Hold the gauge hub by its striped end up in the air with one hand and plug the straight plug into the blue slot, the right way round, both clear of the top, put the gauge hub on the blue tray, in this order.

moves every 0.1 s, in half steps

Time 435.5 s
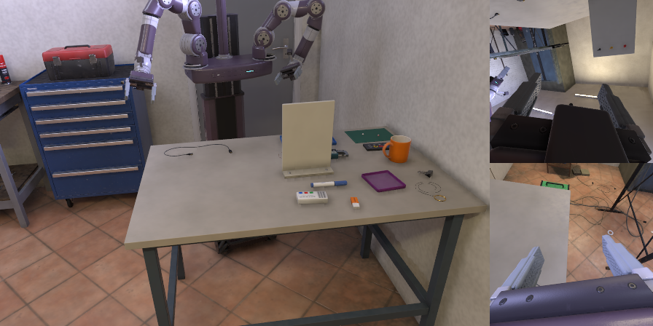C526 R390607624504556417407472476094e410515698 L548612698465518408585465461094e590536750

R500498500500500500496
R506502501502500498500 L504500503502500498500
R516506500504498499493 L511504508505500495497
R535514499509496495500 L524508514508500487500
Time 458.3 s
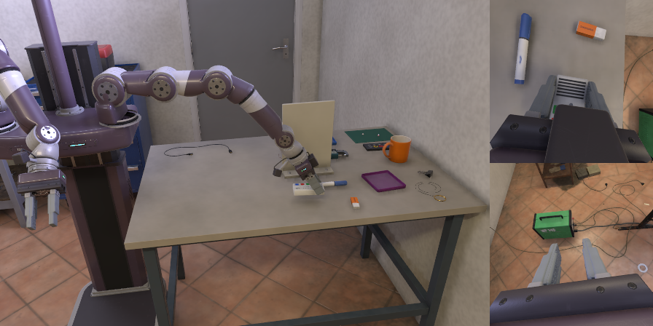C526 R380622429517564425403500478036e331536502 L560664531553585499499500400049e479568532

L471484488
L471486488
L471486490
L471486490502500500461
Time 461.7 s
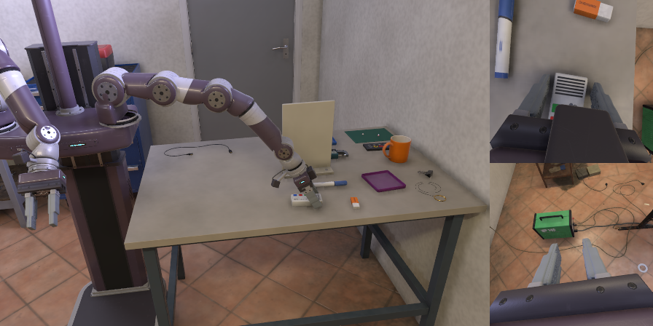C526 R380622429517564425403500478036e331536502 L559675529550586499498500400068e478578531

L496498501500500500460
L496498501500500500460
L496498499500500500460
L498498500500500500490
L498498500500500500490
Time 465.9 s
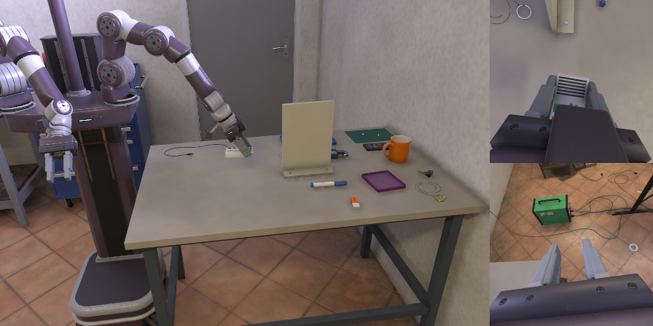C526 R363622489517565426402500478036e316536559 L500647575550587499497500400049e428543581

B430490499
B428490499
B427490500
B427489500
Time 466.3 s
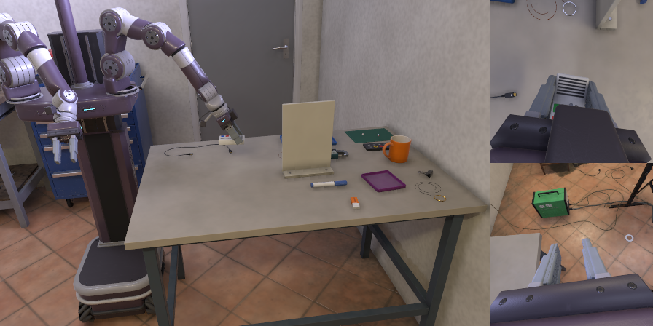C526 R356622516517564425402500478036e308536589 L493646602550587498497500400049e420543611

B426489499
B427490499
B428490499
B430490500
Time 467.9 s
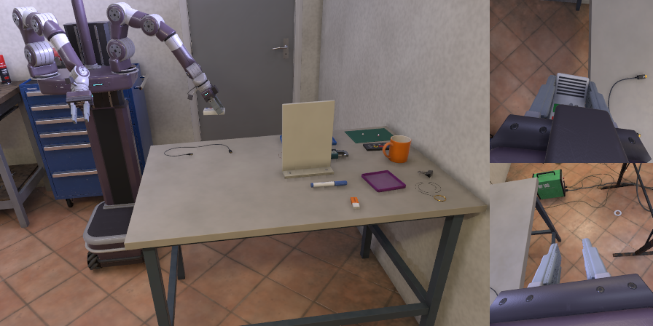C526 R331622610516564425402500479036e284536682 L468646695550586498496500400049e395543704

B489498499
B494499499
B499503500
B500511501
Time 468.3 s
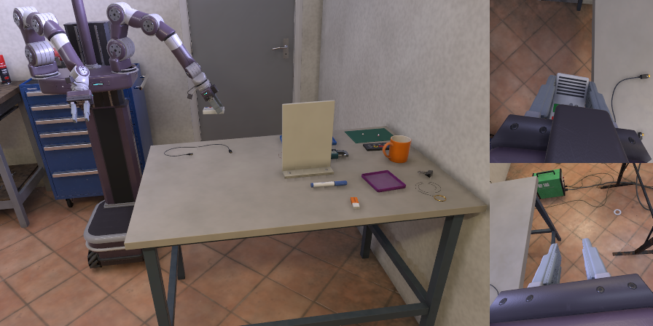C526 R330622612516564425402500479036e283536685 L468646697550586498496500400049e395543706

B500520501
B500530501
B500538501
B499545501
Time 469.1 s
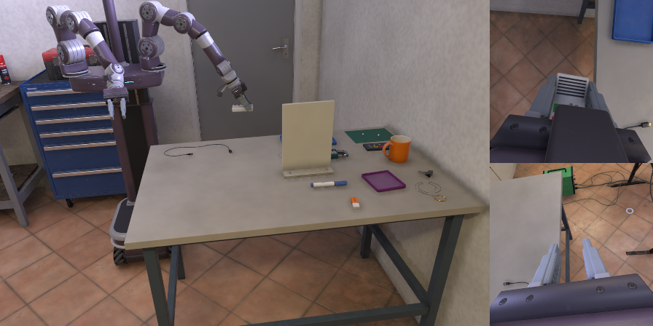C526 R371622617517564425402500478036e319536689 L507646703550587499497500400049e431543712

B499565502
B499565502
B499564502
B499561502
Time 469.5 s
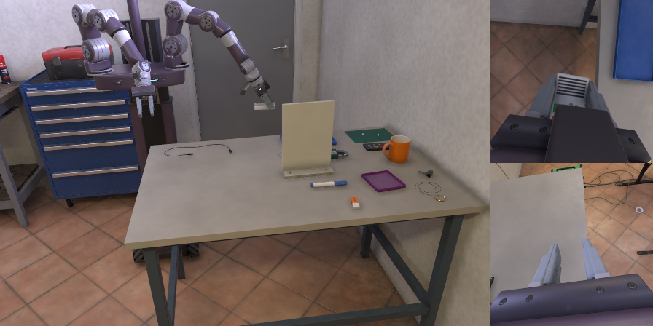C526 R399622621517564426403500477036e347536693 L535647708550587499498500400049e458543716

B499557502
B499552502
B499545501
B499538501
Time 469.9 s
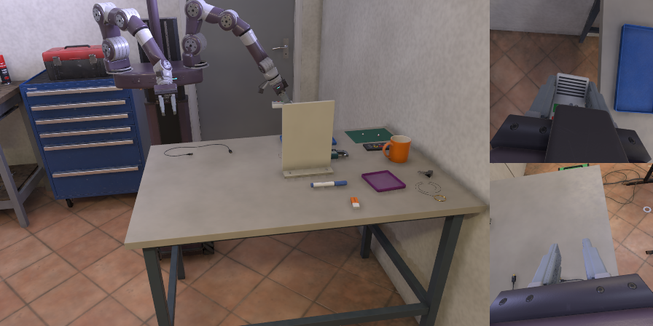C526 R421622624518564426403500477036e369536696 L557647712550587499498500400049e481543720

B500530501
B500521501
B500512500
hold
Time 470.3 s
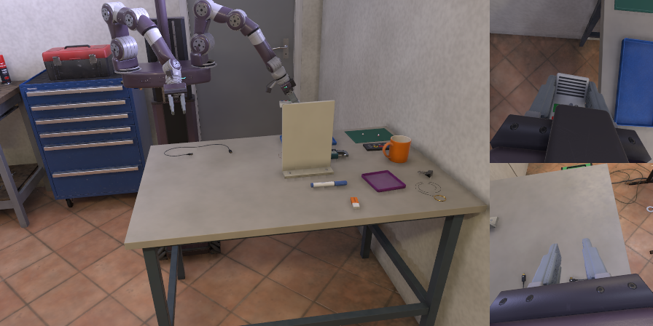C526 R429622625518564426403500477036e379536697 L564647713550587499498500400049e490543721

hold
hold
hold
hold
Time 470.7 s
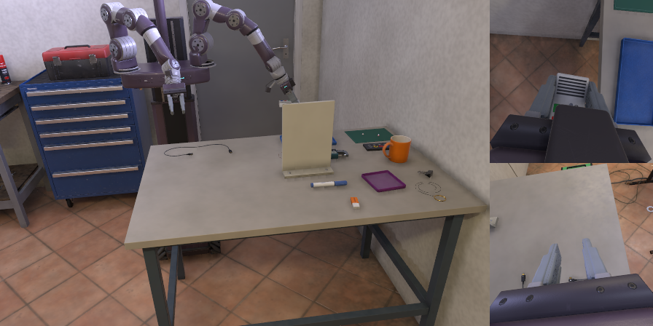C526 R428622625518564426403500477036e379536697 L564646713550586499498500400049e491543721

hold
hold
hold
R506504503 L493496491500498500500
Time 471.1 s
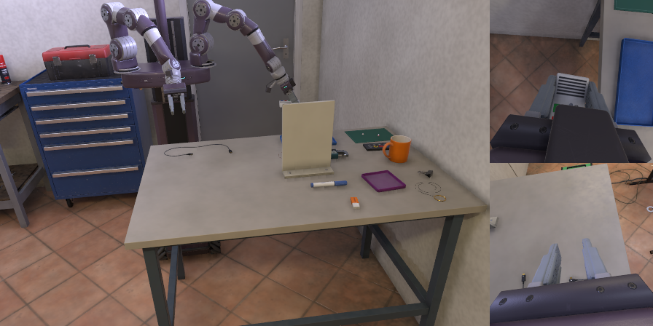C526 R429622625518564426403500477036e379536697 L564646713550587499498500400049e491543721

R517514506 L489498476498496500500
R535526513e538514489 L484500455498492502500
R550538519e557518486 L477500436498488502500e489504464
R564548521e571526486 L469500419496486501500e492498454
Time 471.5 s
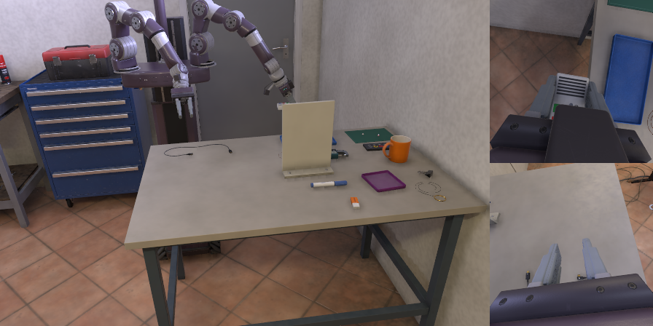C526 R438629628517565426403500477036e387539695 L560647702549587502506499400049e488544717

R571554524500498500500e570542492 L468500411496486501500e493500449
R573556526e565552499 L466500408495484503500e495500447
R573554528 L464500410495484503500
R573552528 L464498408494484501500
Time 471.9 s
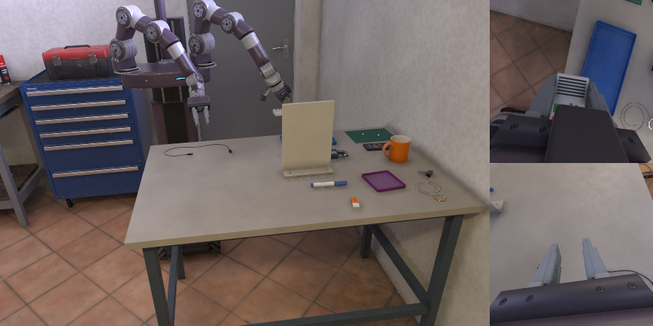C526 R454641633517565426403499477036e402549695 L553647682548588505518496402049e486545706

R573556528498496498500 L464500408493484503500
R575556529 L464500408495484503500
R575554527 L465500406495484503500
R567550526 L465500406494484501500
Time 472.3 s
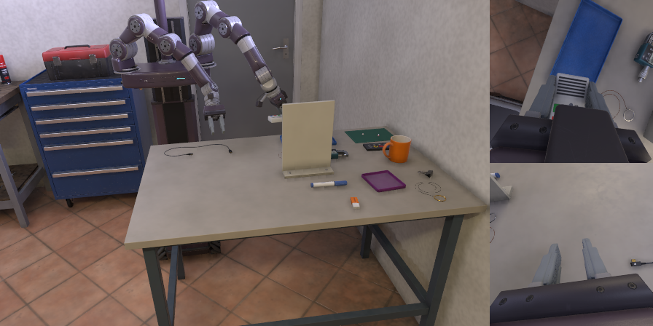C526 R470654639518564425403499476036e413564697 L546648661546589508530493405049e484548694

R557542522 L466498408494484501500
R542528518 L467498417496486501500
R525516512 L472498429496488501500
R511508508 L479498449496492501500
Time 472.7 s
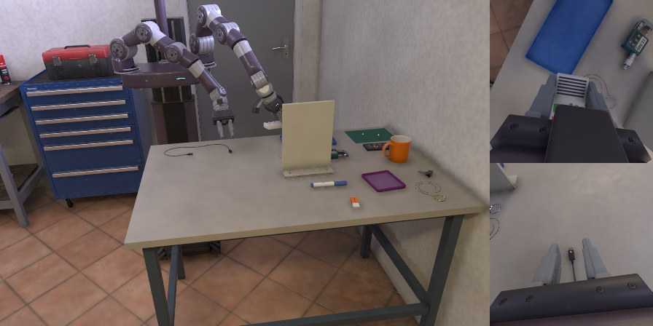C526 R477660641518564425403500476036e419575699 L541648646544589510540491409049e481553683

L486498468496494501500
hold
L498496498
hold
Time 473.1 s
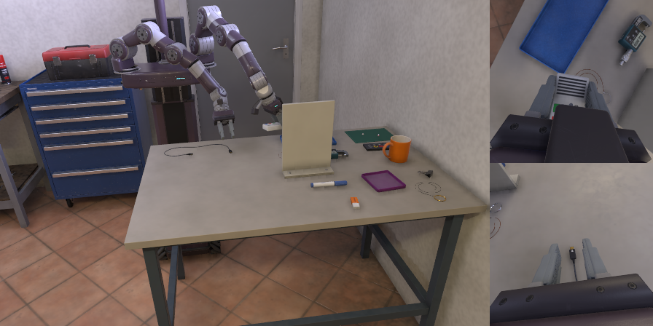C526 R478660642519564426403500475036e419575699 L539648641543590510542490410049e481555680

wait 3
R498496502
hold
R498496502
hold
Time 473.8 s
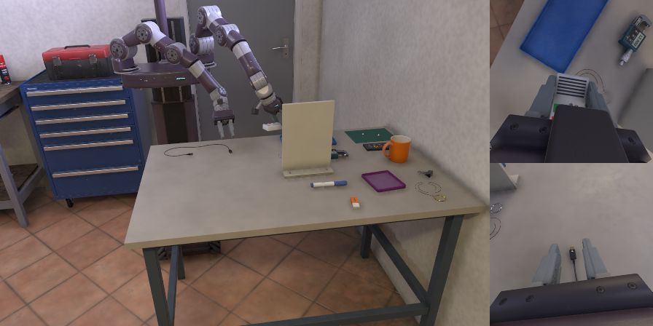C526 R478660642519564426403500475036e419575699 L539648641543590510542490410049e481555680

hold
R500508500500500500497
R500516500500500500497
R500514500
Re511498495
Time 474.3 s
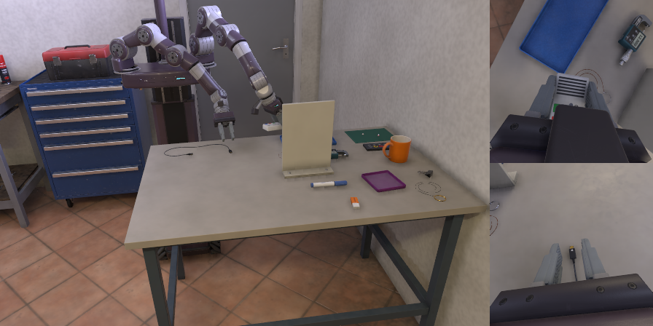C526 R479663641519564426403500475033e419578699 L540648641543590510542490410049e481555680

R500500500
R500522498e511516493 Le502500498
R505540497
R502532498e513526494 Le502498500
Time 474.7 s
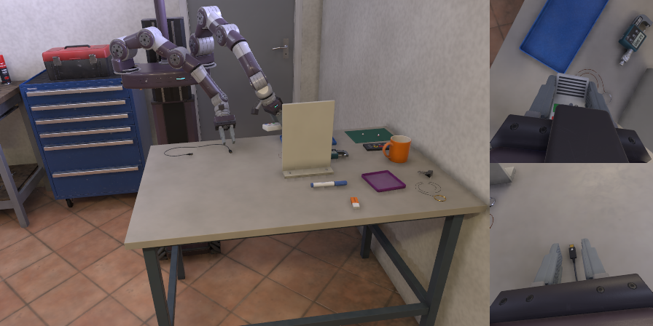C526 R479668641518564426403500476033e422581698 L539648641543590510542490410049e481555680

hold
hold
hold
hold
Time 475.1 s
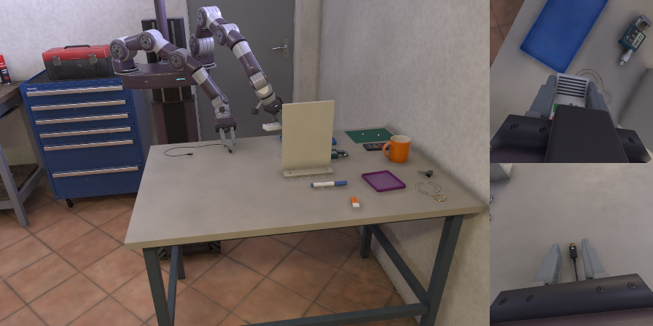C526 R480669640519564426403500475033e423581697 L539648641543590510542490410049e481554680

hold
R498508500
R498520498
R498524498
R500518498
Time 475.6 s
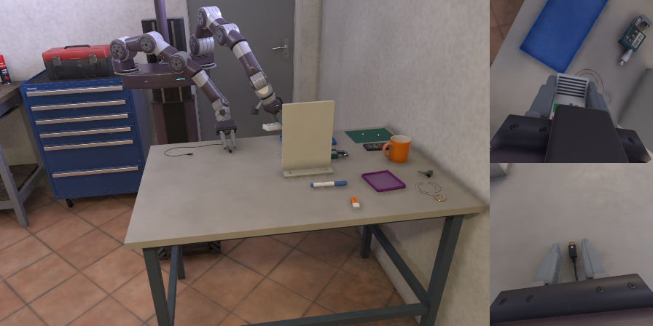C526 R480672640519564426403500476033e423585697 L540648641543590510542490410049e481554680

R498498502
hold
hold
hold
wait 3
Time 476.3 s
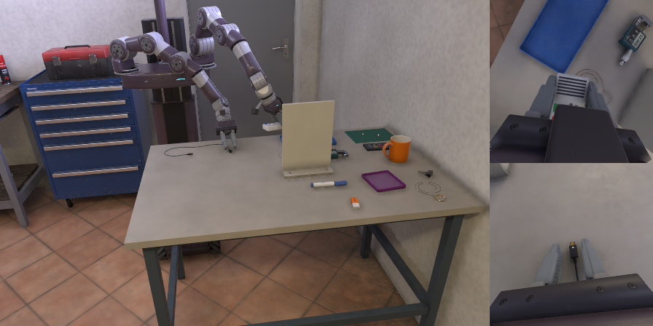C526 R480672640519564426403500475033e423585697 L539648641543590510542490410049e481554680

Re507498497
hold
R498498502
R496502501
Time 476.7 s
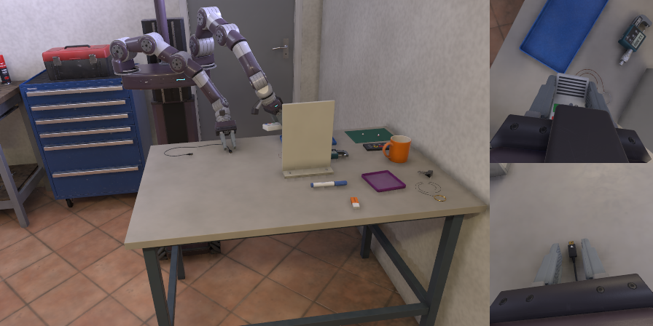C526 R480673640519564426403500475033e424585697 L539648641543590510542490410049e481554680

R496504501
hold
hold
R498500500
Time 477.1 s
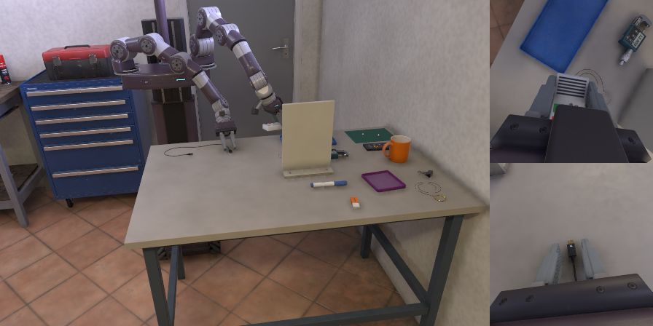C526 R480673640519564426403500475033e423586697 L539648641543590510542490410049e481555680

R496504499
R496506501
hold
R498498502500500500500
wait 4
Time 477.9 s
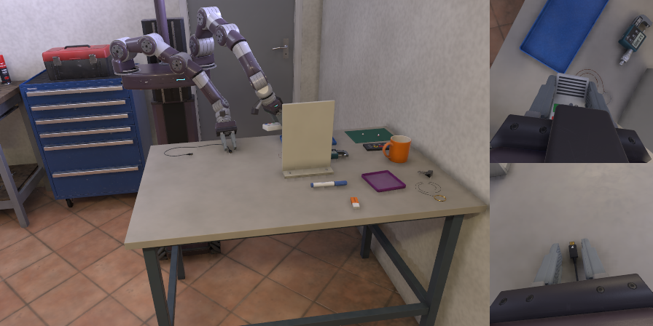C526 R480673639519564426403500475033e423586696 L539648641543590510542490410049e481554680

R494500501508500503500
R494502501514500504500
R496502499512500504500
R496504499508498501500
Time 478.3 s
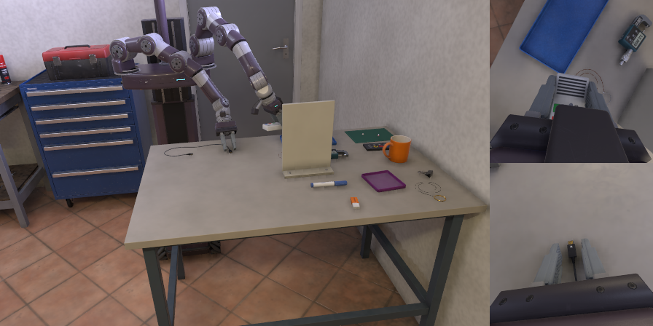C526 R480674639518570431403500475033e424584695 L539648641543590510542490410049e481554680

hold
hold
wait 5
R495500503
hold
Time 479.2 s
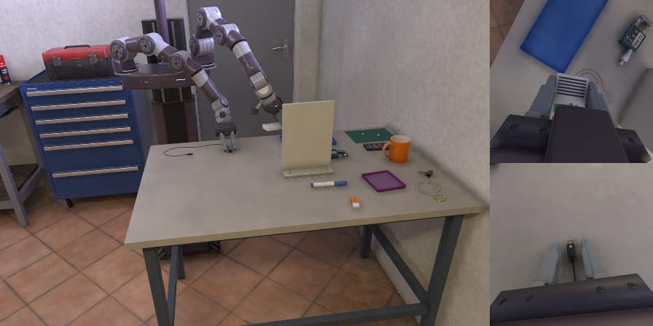C526 R480674639518570431403501475033e424583694 L539648641543590510542490410049e481554680

hold
R497500504500500502467
hold
R496500501
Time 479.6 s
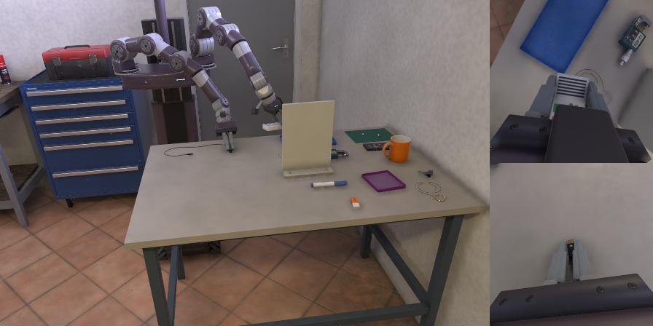C526 R480674639518570431403500475011e424584694 L539648641543590510542490410049e481554680

hold
R496492501 L492496499
R496480501 L481496491500500498500
R502456502 L462496483501498496500
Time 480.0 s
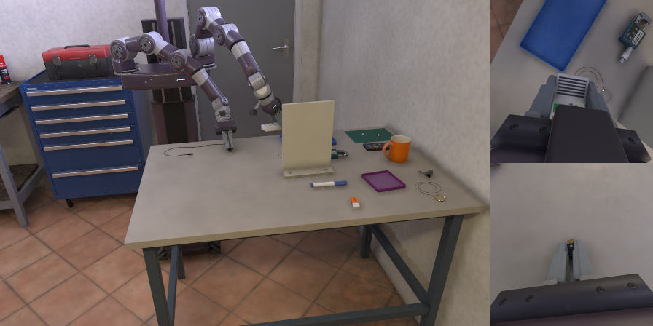C526 R480673639518570431403500474011e424582694 L538648640544589510542490410049e480554680

R506432503498496498500 L440496469501498494500
R519416507492488497500 L425494461499498492500
R535414511487480494500 L419494460499496492500
R546424506485478494500 L432496466501498494500
